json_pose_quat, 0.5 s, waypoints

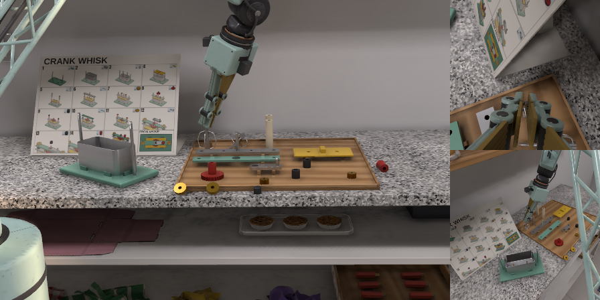R 303 -746 99, 39 15 -91, 36 -93 0, 6. Base. Camera -1131 209 492, 79 -55 -27, -58 -81 -3
{"arm": {"position": [0.303, -0.746, 0.099], "rotation": [0.037, -0.960, -0.181, -0.212], "gripper": 0.006}, "base": [0.000, 0.000, 0.000]}

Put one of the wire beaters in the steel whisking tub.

{"arm": {"position": [0.303, -0.746, 0.109], "gripper": 0.000}}
